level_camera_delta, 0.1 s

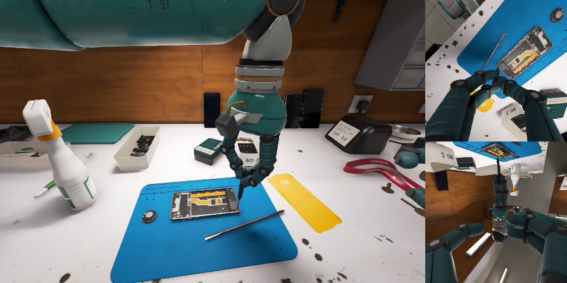R 220 115 142, -87 0 49, -49 1 -87, 33, tips 0 -26 130, 12 25 131, -12 24 131. L 58 185 220, -1 100 0, -76 0 65, 0, tips 0 9 145, 12 -7 147, -12 4 143. Base. Head -1 29. Camera 1047, 0 48 88, 100 0 0

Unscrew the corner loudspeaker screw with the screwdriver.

R500500500500500500501t500500500i500500500m500500500 L500501501500481500500t500488494i500518491m500502499 B500500500 E500499
